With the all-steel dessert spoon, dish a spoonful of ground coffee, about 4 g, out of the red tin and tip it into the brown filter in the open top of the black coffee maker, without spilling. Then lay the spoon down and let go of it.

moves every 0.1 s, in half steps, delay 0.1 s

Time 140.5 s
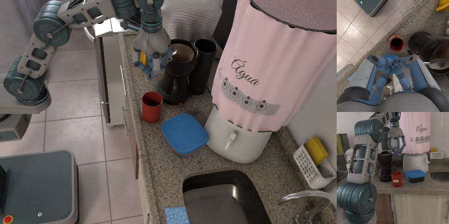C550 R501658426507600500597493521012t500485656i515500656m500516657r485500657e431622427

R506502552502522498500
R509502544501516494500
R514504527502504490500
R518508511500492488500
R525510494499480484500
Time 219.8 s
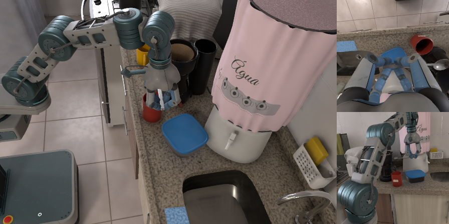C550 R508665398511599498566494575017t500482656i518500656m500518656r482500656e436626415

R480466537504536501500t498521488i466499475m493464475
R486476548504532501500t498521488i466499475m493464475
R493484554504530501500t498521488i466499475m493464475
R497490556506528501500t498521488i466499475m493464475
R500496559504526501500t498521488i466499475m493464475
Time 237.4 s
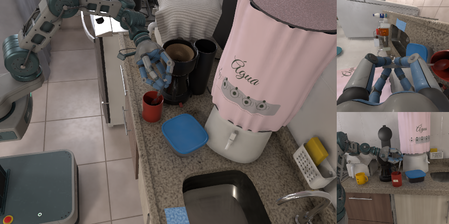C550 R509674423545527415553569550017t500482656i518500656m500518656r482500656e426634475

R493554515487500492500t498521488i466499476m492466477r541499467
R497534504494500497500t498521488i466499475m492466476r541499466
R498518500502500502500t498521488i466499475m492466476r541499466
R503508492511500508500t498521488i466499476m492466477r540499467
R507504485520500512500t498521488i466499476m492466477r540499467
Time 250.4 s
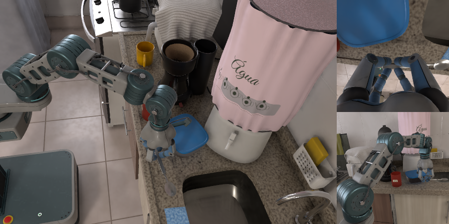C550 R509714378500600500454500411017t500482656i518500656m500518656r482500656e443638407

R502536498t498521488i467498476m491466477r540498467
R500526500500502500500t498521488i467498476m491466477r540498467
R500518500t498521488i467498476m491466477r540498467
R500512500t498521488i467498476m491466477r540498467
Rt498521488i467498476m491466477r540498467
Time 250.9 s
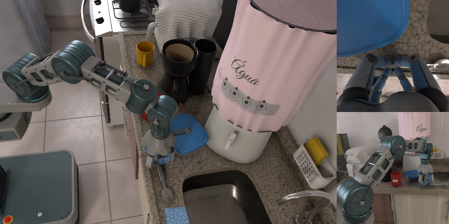C550 R509721377500600500452500412017t500482656i518500656m500518656r482500656e445641406

Rt498521488i467498476m491466477r540498467
R500500500t498521488i467498476m491466477r540498467
Rt498521488i467498476m491466477r540498467
Rt498521488i467498476m491466477r540498467
Rt498517491i473498482m495471482r534499475
Rt499507497i489499495m497489495r514499493
Rt500499500i501500500m500501500r499500500
Rt500497500i503500500m500503500r497500500
Rt500495500i504500500m500504500r496500500
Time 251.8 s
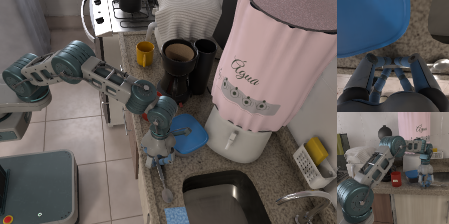C550 R509721377500600500452500412021t500480657i520500657m500520657r480500657e445641406

Rt500493500i506500500m500506500r494500500
Rt500493500i507500500m500507500r494500500
Rt500496501i505500501m500504501r496500501
Ri502500501
R500492500
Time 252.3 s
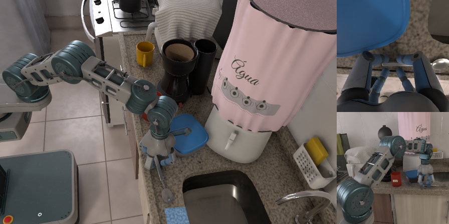C550 R509721377500600500452500412037t500472657i528500657m500528657r473500657e445641406

R500478500
R496454499
R492430499t500496500i505500500m500504500r495500500
R488414496t500488500i512500500m500512500r488500500
R488408496t500489500m500511500
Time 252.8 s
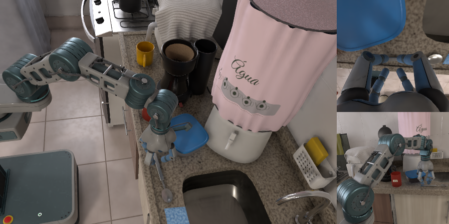C550 R508710377500600500452500412041t500470658i530500658m500530658r470500658e442636407

R490422498
R494444499
R496470499
hold
hold
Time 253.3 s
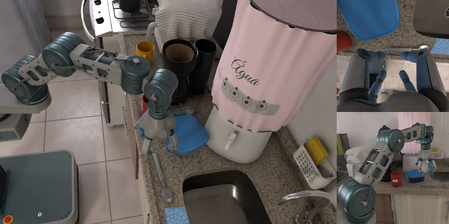C550 R506695377500600500452500412060t500460658i539500658m500539658r460500658e440634406

hold
hold
hold
hold
hold
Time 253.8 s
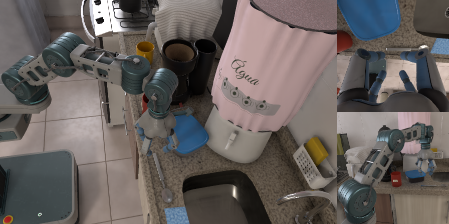C550 R506695377500600500452500412060t500460658i539500658m500539658r460500658e440634406

hold
hold
hold
hold
hold
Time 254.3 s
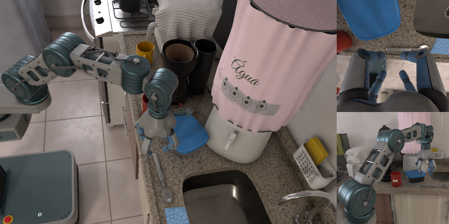C550 R506695377500600500452500412060t500460658i539500658m500539658r460500658e440634406

done
